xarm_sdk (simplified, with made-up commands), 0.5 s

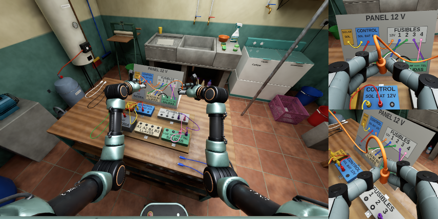R 676 -105 321, 77 45 -45, 53 -84 7, 4, tips 0 -11 145, 12 8 146, -12 13 146. L 728 139 322, 87 -24 -42, -31 -94 -10, 4, tips 0 10 145, 12 -9 146, -12 -13 146. Base. Head 0 48. Camera 132 -5 747, 67 0 -74, 0 -100 0
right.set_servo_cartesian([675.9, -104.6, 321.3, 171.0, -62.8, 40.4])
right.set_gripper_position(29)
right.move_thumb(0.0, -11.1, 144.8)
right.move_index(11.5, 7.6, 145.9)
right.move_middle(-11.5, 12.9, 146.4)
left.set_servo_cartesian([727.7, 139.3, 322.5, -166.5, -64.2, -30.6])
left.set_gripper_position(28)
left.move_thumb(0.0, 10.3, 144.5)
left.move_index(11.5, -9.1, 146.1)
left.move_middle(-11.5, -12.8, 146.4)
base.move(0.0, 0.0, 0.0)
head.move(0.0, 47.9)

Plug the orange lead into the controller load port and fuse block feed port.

right.set_servo_cartesian([677.0, -100.3, 321.3, 170.6, -62.7, 40.7])
right.set_gripper_position(0)
right.move_thumb(0.0, 0.9, 139.3)
right.move_index(11.5, -1.2, 142.2)
right.move_middle(-11.5, 2.2, 142.4)
left.set_servo_cartesian([728.6, 143.5, 321.3, -167.0, -64.3, -30.2])
left.set_gripper_position(0)
left.move_thumb(0.0, -6.6, 136.0)
left.move_index(11.5, 3.7, 140.4)
left.move_middle(-11.5, 1.0, 140.6)
base.move(-2.1, -7.1, 0.0)
